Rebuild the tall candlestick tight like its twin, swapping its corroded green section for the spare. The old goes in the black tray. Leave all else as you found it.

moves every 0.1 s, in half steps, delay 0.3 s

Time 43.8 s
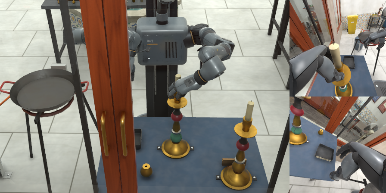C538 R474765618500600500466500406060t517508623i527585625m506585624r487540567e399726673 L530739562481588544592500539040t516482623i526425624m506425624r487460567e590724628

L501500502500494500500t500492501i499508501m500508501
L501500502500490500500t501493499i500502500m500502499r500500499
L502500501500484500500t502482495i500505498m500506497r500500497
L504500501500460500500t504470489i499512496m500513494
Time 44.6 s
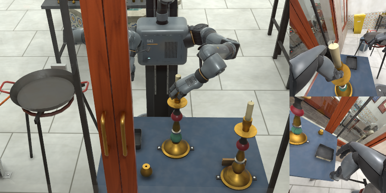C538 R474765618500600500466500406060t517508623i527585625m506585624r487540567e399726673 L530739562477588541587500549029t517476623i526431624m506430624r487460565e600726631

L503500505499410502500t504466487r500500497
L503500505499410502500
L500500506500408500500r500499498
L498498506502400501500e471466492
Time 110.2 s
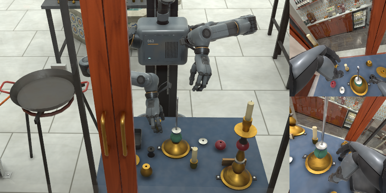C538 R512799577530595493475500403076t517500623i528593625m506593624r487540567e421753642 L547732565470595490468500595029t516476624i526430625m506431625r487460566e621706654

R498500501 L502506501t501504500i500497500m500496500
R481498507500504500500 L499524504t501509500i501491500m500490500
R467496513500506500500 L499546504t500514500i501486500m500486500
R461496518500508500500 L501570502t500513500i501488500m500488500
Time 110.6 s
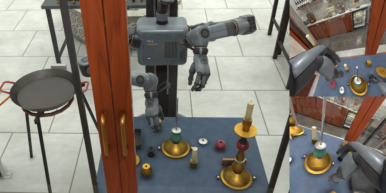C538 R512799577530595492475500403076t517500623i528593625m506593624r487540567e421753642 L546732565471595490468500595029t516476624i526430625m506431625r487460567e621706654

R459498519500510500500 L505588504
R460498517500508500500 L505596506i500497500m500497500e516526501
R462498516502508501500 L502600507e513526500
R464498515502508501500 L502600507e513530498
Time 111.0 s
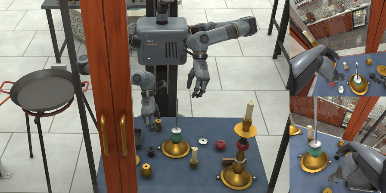C538 R506798579530595491471500404076t517500623i528593625m506593624r487540567e417752645 L546742566471595490468500595055t517489624i527417625m506417625r487460567e623709654

R473498513 L503600505e509532492
R488498507500502500500 L501598504e505532489
L495592503e499534483
R500500500 L482578497e492530477
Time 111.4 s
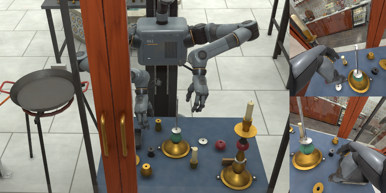C538 R497798582529595489465500406076t517500623i528593625m506593624r487540567e411750651 L547763567471595490468500595062t517493624i527414625m506414625r487460567e626715653

L471560492
L462544489
L456534485
L454530485
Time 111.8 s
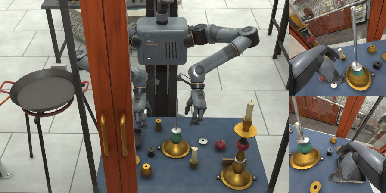C538 R496797583529595489464500407076t517500623i528593625m506593624r487540567e410750652 L546783567471595490468500595062t517493624i527414625m506414625r487460567e625722649

L454526485
L460520486
L470516489
L485508496
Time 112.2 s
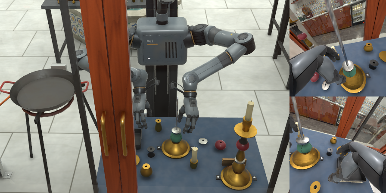C538 R496797583529595489464500407076t517500623i528593625m506593624r487540567e410750652 L537791565471595490468500595062t517493624i527414625m506414625r487460567e619727642

hold
hold
hold
hold
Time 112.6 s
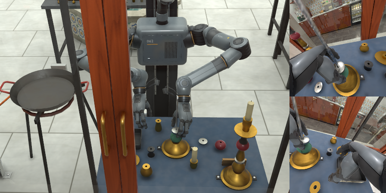C538 R495797583529595489464500407076t517500623i528593625m506593624r487540567e410750652 L530795562471595490468500595062t517493624i527414625m506414625r487460567e613730637

Lt500496500i500504500m500504500
Lt500490500i499509500m500510500
L498498499t500488500i499512500m500512500
Lt500489500i499512500m500512500
Lt500492500i500505500m500505500
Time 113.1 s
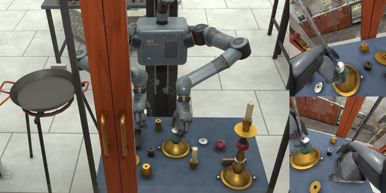C538 R496797583529595489464500407076t517500623i528593625m506593624r487540567e410750652 L530795562471595490468500595061t517492624i527415625m506415625r487460567e614730637

Lt500501500i500501500m500501500
Lt500495499i500502500m500503499r500500499
Lt501489498i500506499m500506498r500500497
Lt501485497i499507498m500507497
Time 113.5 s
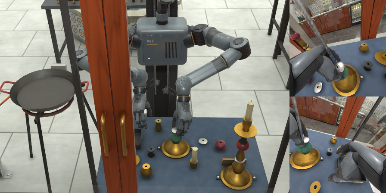C538 R496797583529595489464500407076t517500623i528593625m506593624r487540567e410750652 L530795562471595490468500595038t517482624i526427625m506427625r487460567e613730637

Lr500500497
Lt501484497i499509499m500510498r500500497
Lm500510498r500500497
Lr500500497
hold
Lr500499497
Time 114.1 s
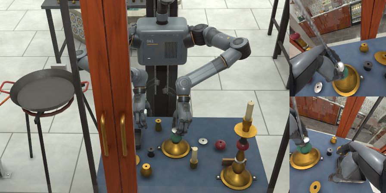C538 R496797583529595489464500407076t517500623i528593625m506593624r487540567e410750652 L530795562471595490468500595036t517480624i526428625m506428625r487460562e613730637

hold
hold
Lr500499499
hold
hold
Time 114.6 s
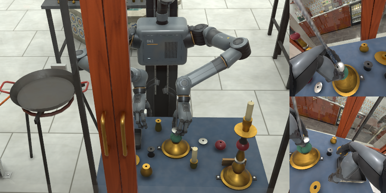C538 R496797583529595489464500407076t517500623i528593625m506593624r487540567e410750652 L530795562471595490468500595036t517481624i526429625m506428625r487459558e613730637

hold
hold
L499500502
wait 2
R508500494 L499480502e501480504
R517498486 L499456502
R522498483 L499432502
R522498481 L499420502
R528498477 L499412502
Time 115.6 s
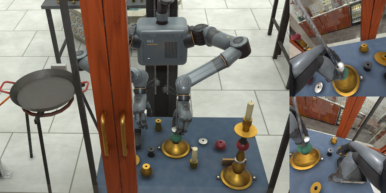C538 R497798582529595489464500407076t517500623i528593625m506593624r487540567e410750651 L530792562471595490468500595036t517481624i526429625m506428625r487458557e613728637

R535498473 L499412502e499462512
R540500470 L499412502e498460514
R538500469 L501412502e496462513
R534502475 L499412502t501486497i500507498m500509497r500499499
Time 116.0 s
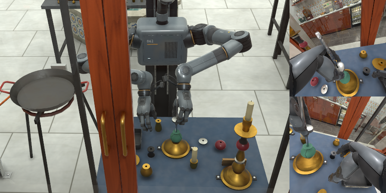C538 R502797577529595489464500407076t517500623i528593625m506593624r487540567e415751646 L530775562471595490468500595036t517480624i526429625m506428625r487458557e614722639

R531504480 L499412502
R530506482 L501412502
R530506484 L501416502t501484497i500508498
R529508486 L501420502e489470509
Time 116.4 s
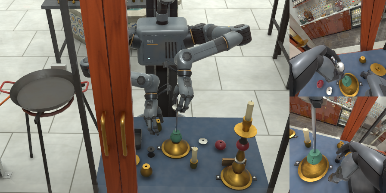C538 R510798572529595489464500407076t517500623i528593625m506593624r487540567e424753640 L530759562470595490468500595036t517480624i526429625m506428625r487458557e613714642

R526510489 L507432504
R526510489 L529446506
R526512489 L557464510
R528514489 L585484516
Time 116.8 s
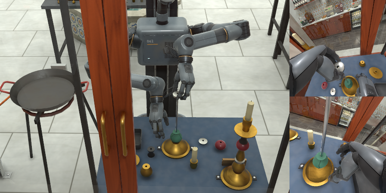C538 R517800567529595489464500407076t517500623i528593625m506593624r487540567e430754636 L530739562470595490468500595036t517480623i526429625m506428625r486457556e611708644

R528514489 L603500519
R526514491 L606510522e566514565
R524514490 L604516522e562514568
R521512492 L600522521e554518566
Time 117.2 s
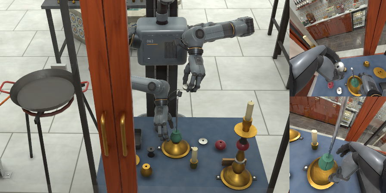C538 R522803565529595489464500407076t517500623i528593625m506593624r487540567e436755634 L544733565471595490468500595036t517480623i526429625m506428625r486457556e618707650

R519510493 L591526518
R516510494 L569522514
R514508494 L547512510
R509504496 L522506504
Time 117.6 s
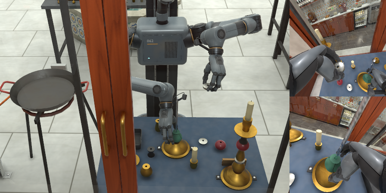C538 R528805563529595489464500407076t517500623i528593625m506593624r487540567e441756632 L566736570470595490468500595036t517480623i526429625m506428625r486457556e631710664

hold
hold
L500498500
hold
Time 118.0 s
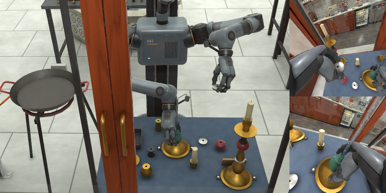C538 R530807562529595489464500407076t517500623i528593625m506593624r487540567e445757631 L575739571470595490468500595036t517480623i526429625m506428625r486457556e636713672

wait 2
Rt500504500i500498500m500497500
Rt500510500i499492500m500491500
Rt500513500i499489500m500488500
Rt500512500i499489500m500488500
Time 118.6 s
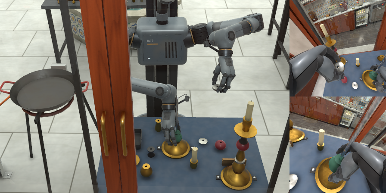C538 R530807562529595489464500407076t517500623i528593625m506593624r487540567e444757631 L575739571471595490468500595036t517480623i526429625m506428625r486457556e636713672

Rt500501500i500501500m500501500
Rt500503500i500502500m500502500r500500499
Rt500509500i500499500m500500499r500500497
Rt501515499i500495500m500494499
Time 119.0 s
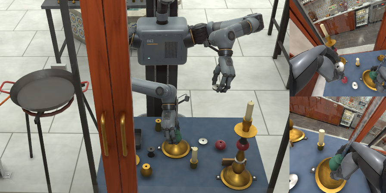C538 R530807562529595489464500407053t517511623i527581625m506580625r487540567e444757631 L575739571471595490468500595036t517480623i526429625m506428625r486457556e636713672

Rr500500497
Rt501517498i499493499m500493499r500500497
Ri499492499m500493499r500500497
Rt501517498r500500497
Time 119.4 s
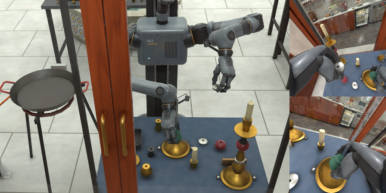C538 R530807562529595489464500407052t517513624i527582625m506580624r487540564e444757631 L575739571471595490468500595036t517480623i526429625m506428625r486457556e636713672

Rr500500497
hold
Rr500501498
hold
R498500499
